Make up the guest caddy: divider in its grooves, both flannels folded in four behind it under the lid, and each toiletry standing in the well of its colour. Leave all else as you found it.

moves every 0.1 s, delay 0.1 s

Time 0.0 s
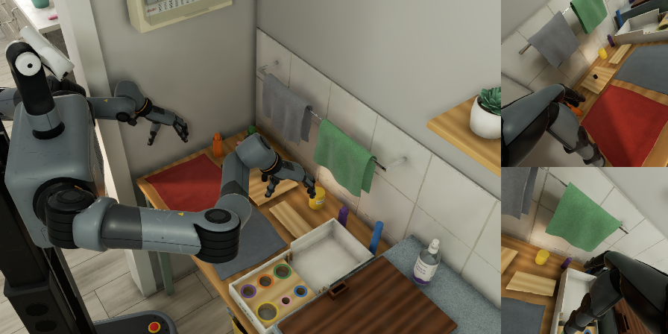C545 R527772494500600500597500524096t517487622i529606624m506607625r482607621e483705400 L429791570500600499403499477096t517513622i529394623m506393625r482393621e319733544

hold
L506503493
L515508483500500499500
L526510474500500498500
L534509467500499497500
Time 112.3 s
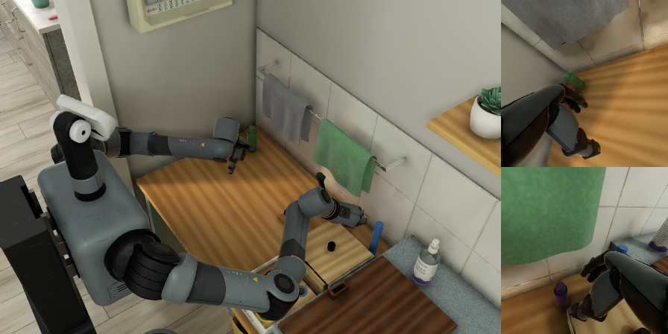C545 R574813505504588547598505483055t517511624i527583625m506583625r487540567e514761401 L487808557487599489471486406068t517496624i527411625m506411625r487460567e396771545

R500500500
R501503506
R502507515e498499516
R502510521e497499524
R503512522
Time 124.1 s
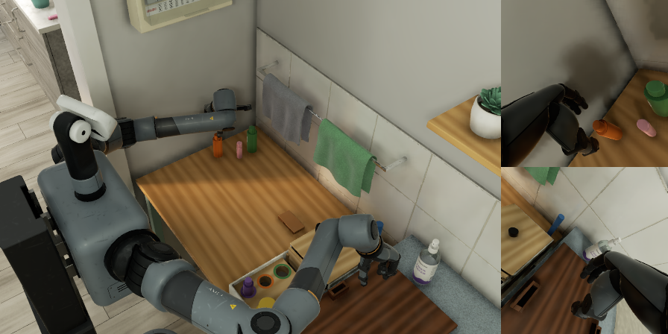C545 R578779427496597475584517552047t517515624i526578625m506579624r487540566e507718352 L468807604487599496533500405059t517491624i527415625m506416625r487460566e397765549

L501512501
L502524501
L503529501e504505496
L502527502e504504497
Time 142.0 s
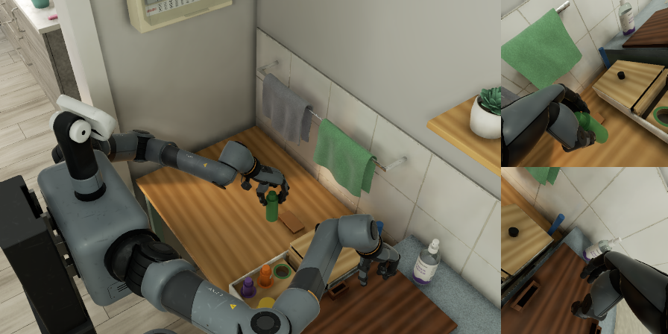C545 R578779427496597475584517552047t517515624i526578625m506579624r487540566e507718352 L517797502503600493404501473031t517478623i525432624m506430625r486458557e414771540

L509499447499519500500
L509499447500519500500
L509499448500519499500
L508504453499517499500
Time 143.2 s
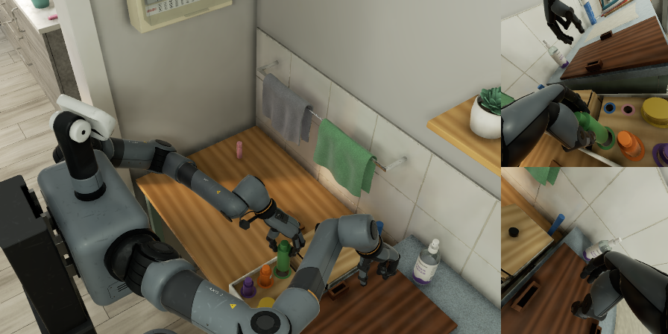C545 R578779427496597475584517552047t517515624i526578625m506579624r487540566e507718352 L524805464499600492403501523031t517478623i525432624m506430625r486458557e430771528

hold
hold
hold
L499506500
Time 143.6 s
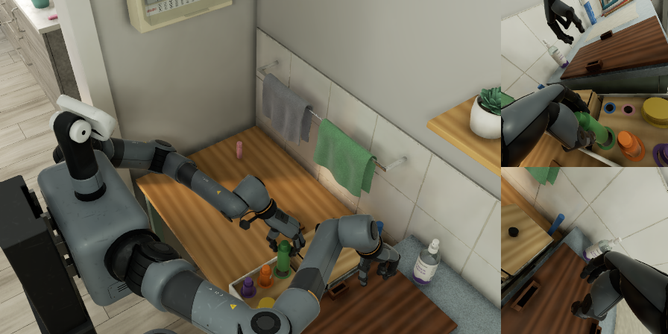C545 R578779427496597475584517552047t517515624i526578625m506579624r487540566e507718352 L524805464499600492403501523031t517478623i525432624m506430625r486458557e429771528

L499512499
L499514499
L499513500
L500512500
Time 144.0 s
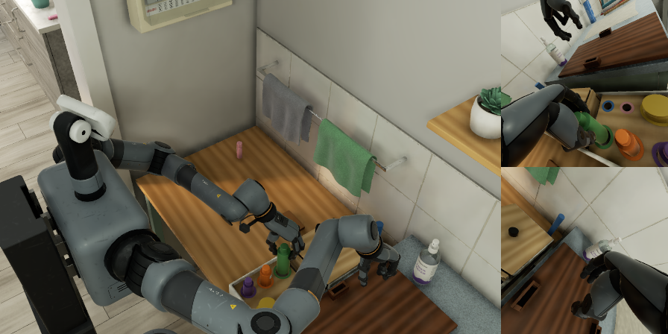C545 R578779426496597475584517552047t517515624i526578625m506579624r487540566e507718352 L524809464499600492403501523031t517478623i525432624m506430625r486458557e428773528

L500510500
L500506500
L500502500
hold
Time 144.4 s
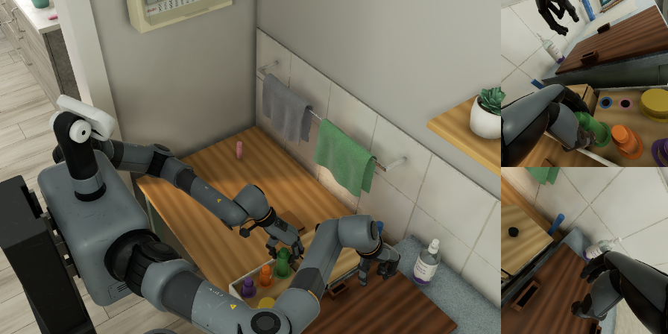C545 R578779426496597475584517552047t517515624i526578625m506579624r487540566e507718352 L524813464499600492403501523031t517478623i525432624m506430625r486458557e428774527

L499500500
hold
hold
L500505500
L500510500
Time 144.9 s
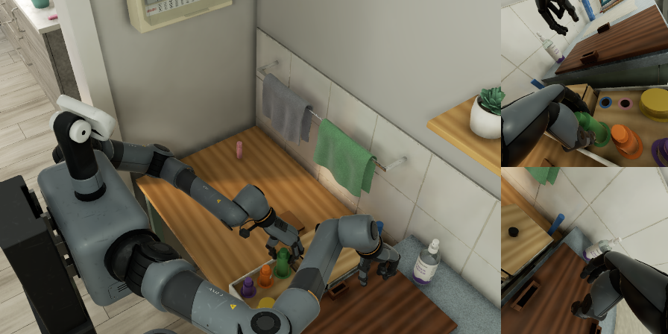C545 R578779426496597475584517552047t517515624i526578625m506579624r487540566e507718352 L524814464499600492403501523031t517478623i525432624m506430625r486458557e427774527

L500512500
L500510500t501488498i500505499m500507498
L500506500t500496500i500502500m500503500
Lt500501500i500499500m500499500
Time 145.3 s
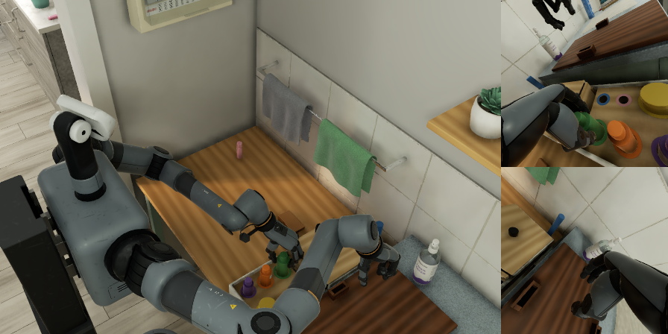C545 R578779426496597475584517552047t517515624i526578625m506579624r487540566e507718352 L524818464499600492403501523031t517478623i525432624m506430625r486458557e427776526

Lt500501500i500499500m500499500
Lt500501500i500498500m500498500
Lt500502500i500498500m500498500
Lt500506500i501493500m500494500r500501502
Lt500509500i501489500m500490500r500501505
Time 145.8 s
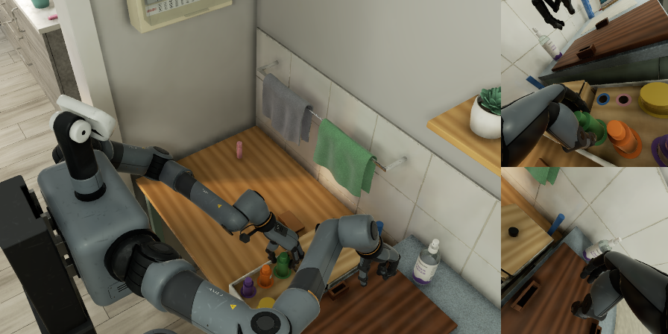C545 R578779426496597475584517552047t517515624i526578625m506579624r487540566e507718352 L524819464499600492403501523037t516481623i526428625m506427625r487458557e427776526

Lt500507500r500502506
Lr500501506
Lr500501505
hold
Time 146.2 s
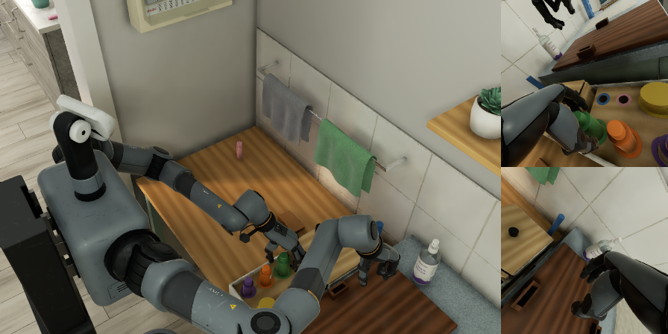C545 R578779426496597475584517552047t517515624i526578625m506579624r487540566e507718352 L524819464499600492403501523055t516489623i527418625m506417625r487460564e427776526

L499497500r500500502
L499484500
L500471501t500496500i500503500m500503499
L498465509500497501500t501497500i500501500m500502499
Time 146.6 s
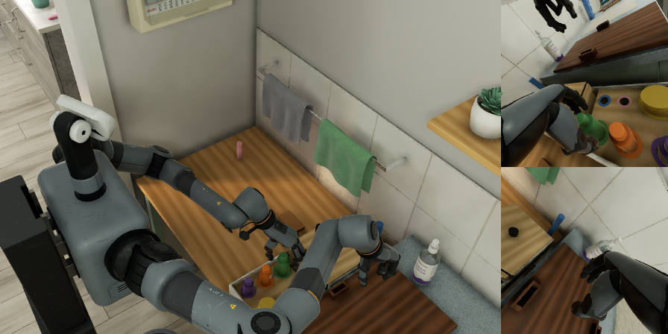C545 R578779426496597475584517552047t517515624i526578625m506579624r487540566e507718352 L524814464499600492403501523055t516489623i527418625m506417625r487460567e427775526

L495467520501492501500t501492500i500504500m500504499r500500499
L492478533501487501500t500497500m500503500r500499500e490493516
L491490542501484501500t500495500i500503500m500503500r500500499
L490496547501482501500t500501500i500501500m500501501r500500501
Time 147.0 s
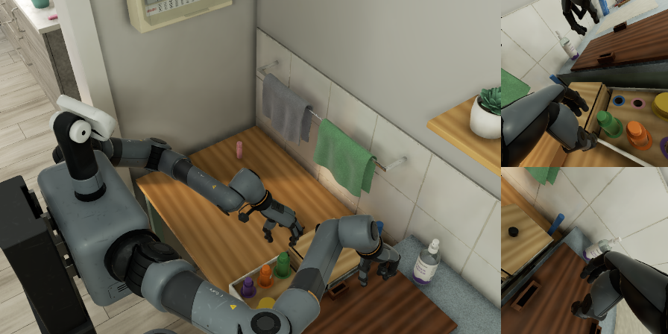C545 R578779426496597475584517552047t517515624i526578625m506579624r487540566e507718352 L521803475499600493400500509045t517483624i526422625m506422624r487460566e425772531

L489498545501482501500
L490497545501481501500
L490497545501481501500
L490497546502481501500
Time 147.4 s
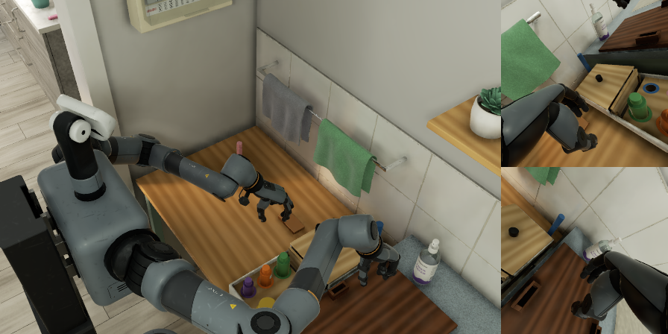C545 R578779426496597475584517552047t517515624i526578625m506579624r487540566e507718352 L517801495500600494402499481045t517484624i526423625m506422625r487460567e416772537

L490497546502481501500e485496511
L490498546501482501500
L490498547501482501500
L489500549501482501500
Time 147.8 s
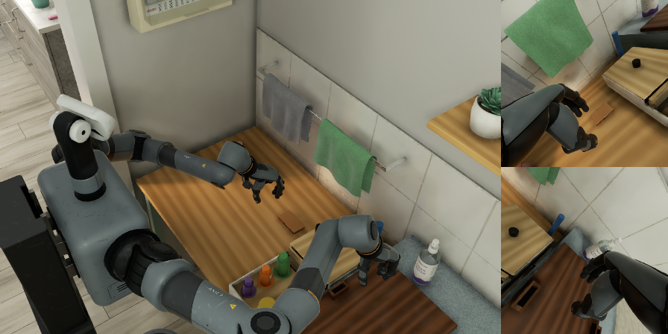C545 R578779426496597475584517552047t517515624i526578625m506579624r487540566e507718352 L512800515500600496411498454045t517484624i526423625m506422625r487460567e409772541

L488501550501482501500
L487503552501482502500
L487506553502482502500e488494508
L487507552502483501500
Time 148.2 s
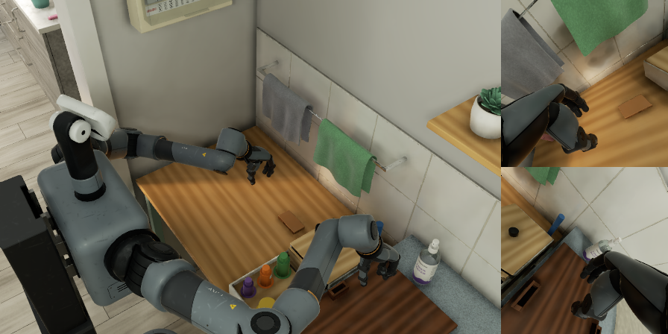C545 R578779426496597475584517552047t517515624i526578625m506579624r487540566e507718352 L507801538499600497427497432045t517484624i526423625m506422625r487460567e403771544

L487508553501484500500
L487510553501485501500
L486511552502485501500
L487511551501485501500
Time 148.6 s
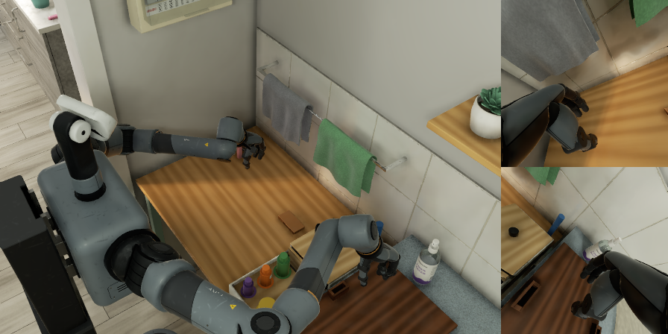C545 R578779426496597475584517552047t517515624i526578625m506579624r487540566e507718352 L501805561498600498446497416045t517484624i526423625m506422625r487460567e398769546

L487511551501485500500e497495504
L487511552502485500500e499494504
L486512552502485501500e503495502
L487511549501486501500e506496501
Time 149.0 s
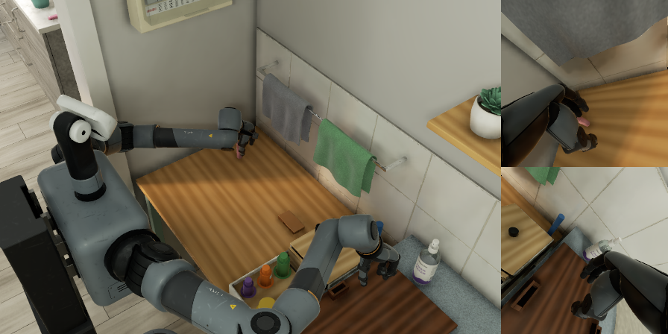C545 R578779426496597475584517552047t517515624i526578625m506579624r487540566e507718352 L495810583497600499466498406045t517484624i526423625m506422625r487460567e397767548

L489510545501487500500e508496501
L492507534501490500500
L495504522501494500500
L497502510501497500500
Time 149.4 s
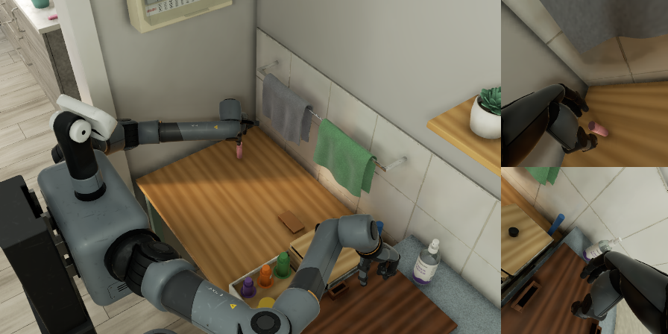C545 R578779427496597475584517552047t517515624i526578625m506579624r487540566e507718352 L490814601496600499483498401045t517484624i526423625m506422625r487460567e400766548

L499501504
hold
hold
hold
L500511498
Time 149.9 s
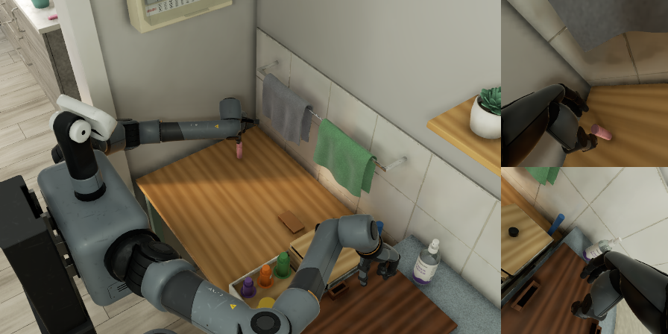C545 R578779426496597475584517552047t517515624i526578625m506579624r487540566e507718352 L490815603496600500485499401045t517484624i526423625m506422625r487460567e401765548

L500521496
L500524497
L500520499
L500512500
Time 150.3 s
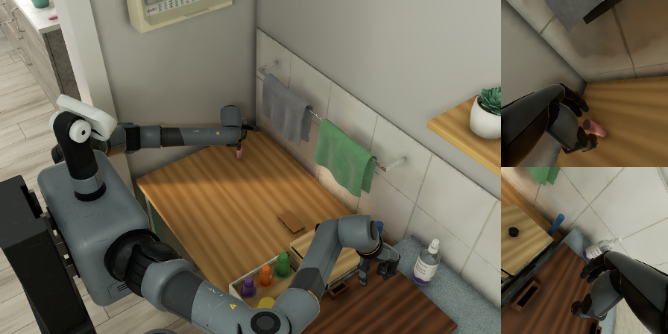C545 R578779426496597475584517552047t517515624i526578625m506579624r487540566e507718352 L490823602496600500485499401045t517484624i526423625m506422625r487460567e402768546

hold
hold
Lt500498500i500503500m500503500
Lt500495500i500505500m500506500
hold
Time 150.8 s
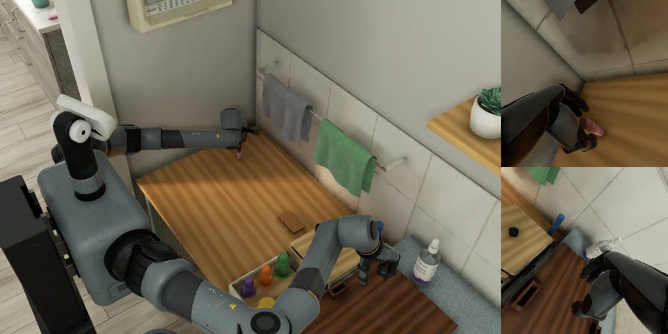C545 R578779426496597475584517552047t517515624i526578625m506579624r487540566e507718352 L490825602496600500484499401044t517484624i526423625m506423625r487460567e402769546

Lt500496500i500505500m500506500
Lt500496500i500505500m500506500
Lt500496500i500505500m500506500
Lt500496500i500505500m500506500
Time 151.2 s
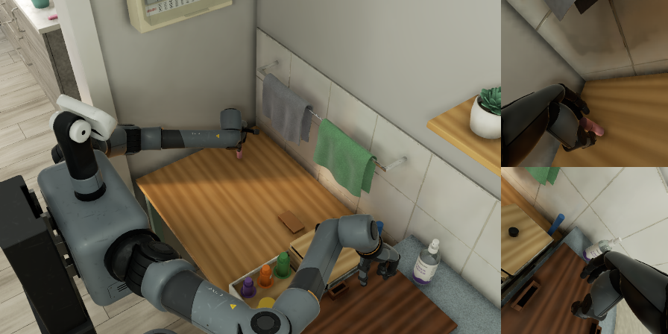C545 R578779426496597475584517552047t517515624i526578625m506579624r487540566e507718352 L490825602496600500484499401032t517479624i526430625m506431625r487460567e402769546

Lt500496500i500505500m500506500
Lt500496500i500505500m500506500
Lt500496500i500505500m500506500
Lt500495500i500505500m500506500
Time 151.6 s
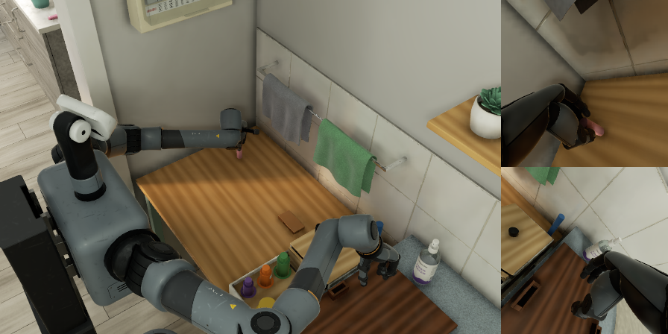C545 R578779426496597475584517552047t517515624i526578625m506579624r487540566e507718352 L490825602496600500484499401020t517474624i525436625m506438625r487460567e402769546

Lt499500500i500505500m500501499
Li500505500
Li499505500
Lt501495499i500501499m500502499
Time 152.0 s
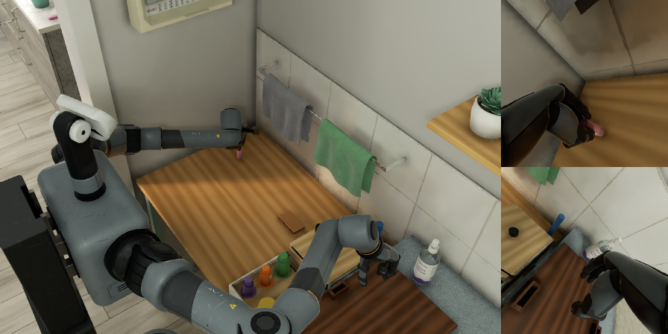C545 R578779426496597475584517552047t517515624i526578625m506579624r487540566e507718352 L490825602496600500484499401016t517473624i524442625m506440625r487460567e402769546

Lt501488497i500503498m500505498r500500498
L500498499t502484496i500504498m500506498r500500497
L501486498t501487497i500505498m500506498r500500497
L503472496i500506498m500507497r500500497
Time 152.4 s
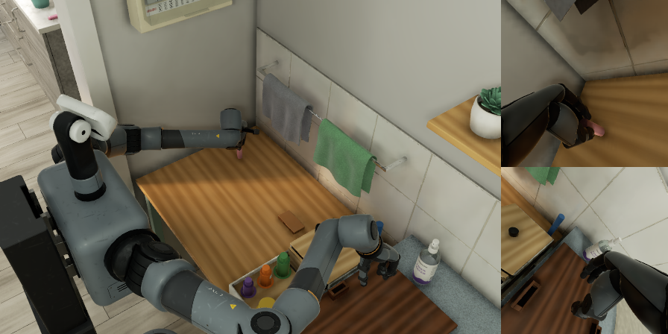C545 R578779427496597475584517552047t517515624i526578625m506579624r487540566e507718352 L490825602496600500484499401013t517471623i524442624m506441624r487460565e402769546

L507460490t501488497m500508497r500500497
L510454482500501500500r500500497e503488507
L511457472500504500500t501486497i499507498r500500497e502490506
L512462463500508500500t501485496m500509496r500500497e501493504
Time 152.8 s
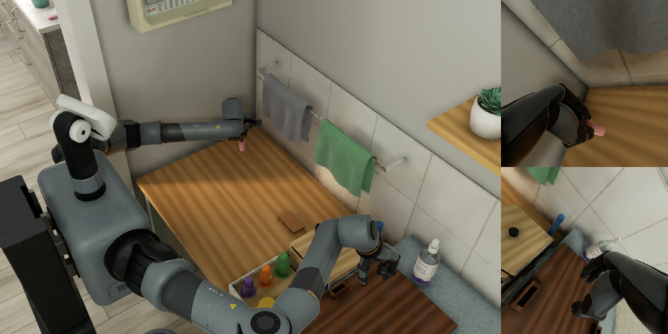C545 R578779427496597475584517552047t517515624i526578625m506579624r487540566e507718352 L492809597497600500484499401012t517471623i524443624m506441625r487460561e402765548

L511474455500512501500t502483495i499508497
L510483449500515501500r500499498
L510488447499516501500
L510488446499517500500t501484495r500499499
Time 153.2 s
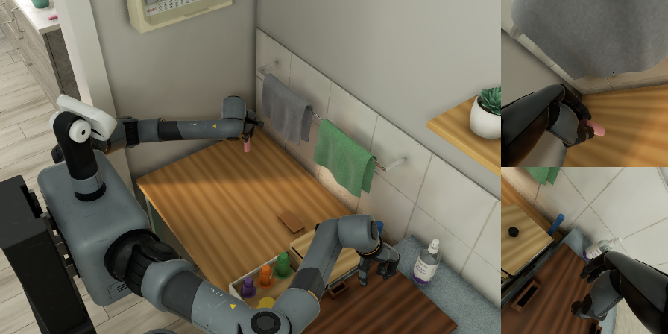C545 R578779426496597475584517552047t517515624i526578625m506579624r487540566e507718352 L498797579497600501468500405012t517470624i524443624m506441625r487459558e401764549

L510488446499517500500e503501499
L510488446500517500500m500510495r500499499
L510487447500516500500
L509488447499516501500
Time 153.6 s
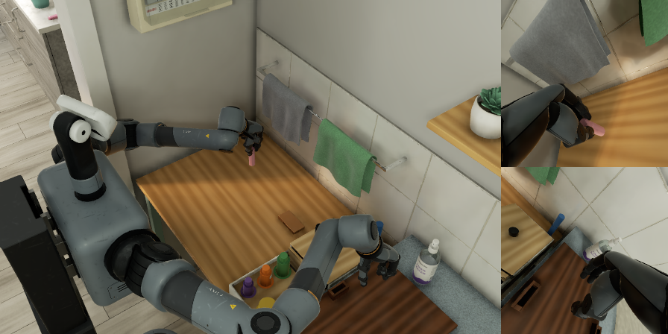C545 R578779426496597475584517552047t517515624i526578625m506579624r487540566e507718352 L502791555497600502445500416012t517470624i524443624m506441625r487458557e402766548

L509489447499516501500
L510490446500516500500
L510491446500516500500e518499493
L510493446499515500500e520498493
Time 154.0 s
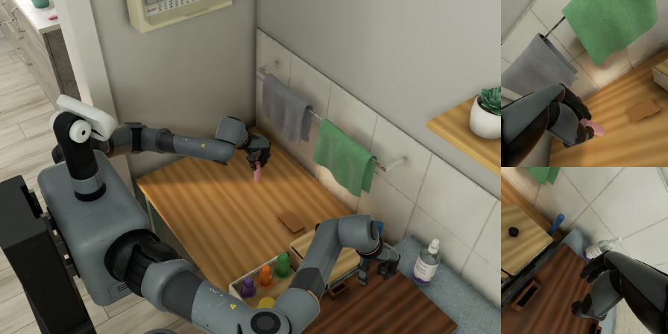C545 R578779427496597475584517552047t517515624i526578625m506579624r487540566e507718352 L506786532497600502427499432012t517470624i524443624m506441624r486458557e409767545

L510495446499514500500
L510497445500514500500
L510499446500514500500
L510501445499514500500
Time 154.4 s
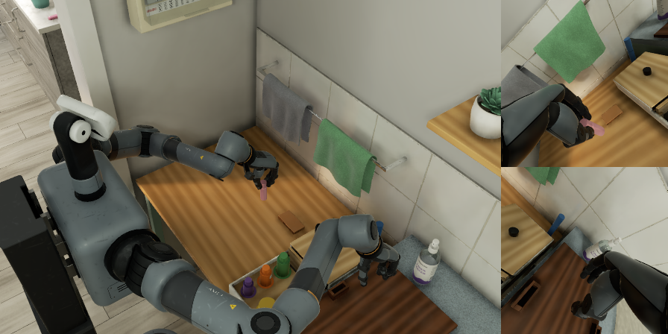C545 R578779427496597475584517552047t517515624i526578625m506579624r487540566e507718352 L511784508497600503413499450012t517470624i524443624m506441624r486458557e418767541

L509502446499513500500
L509503446500513500500
L510504445500513500500e524497480
L510505446499512500500e523496479
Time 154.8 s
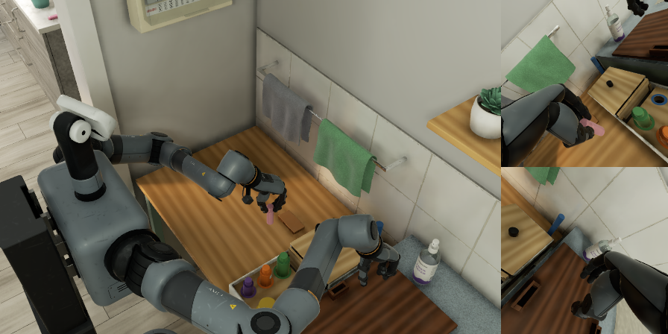C545 R578779427496597475584517552047t517515624i526578625m506579624r487540566e507718352 L515785484498600504405499469012t517470624i524443624m506441624r486458557e429768532

L510505447499512500500e522497477
L509504446499513500500e522497475
L509504446500513499500e521495473
L509506447500512499500e519495472
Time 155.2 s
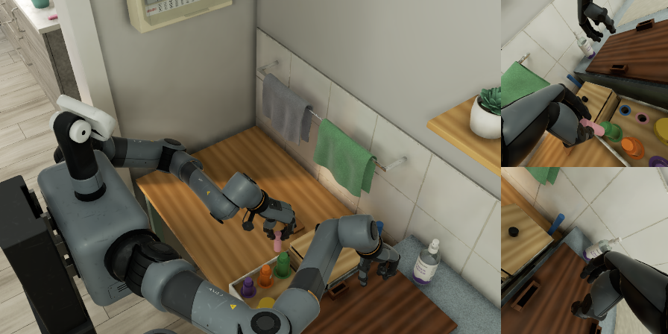C545 R578780426496597475584517552047t517515624i526578625m506579624r487540566e507718352 L520787461498600503401498487012t517470624i524443624m506441624r486458557e439766522

L509513454499510500500
L508522464499508500500
L506532480499505499500
L504537493
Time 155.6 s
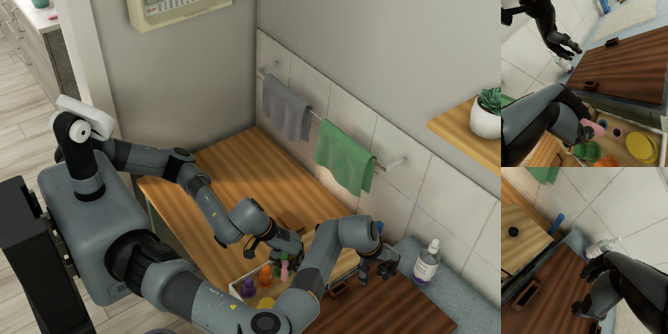C545 R578779426496597475584517552047t517515624i526578625m506579624r487540566e507718352 L524793441498600504400498503012t517470624i524443624m506441624r486458557e446765511

L502535500
L501527501
L500515501500500500500
L500506500
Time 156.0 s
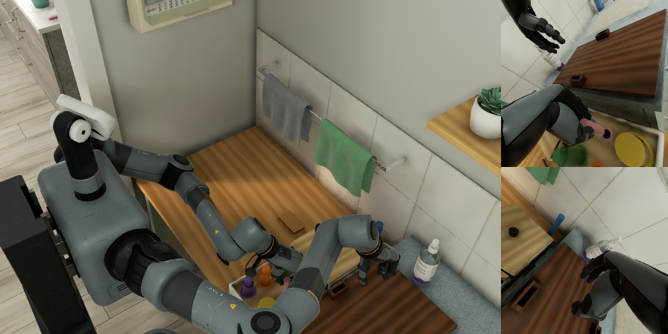C545 R578779427496597475584517552047t517515624i526578625m506579624r487540566e507718352 L525807439499600503400499504012t517470624i524443624m506441624r486458557e444769509

hold
hold
hold
L501507500501500500500
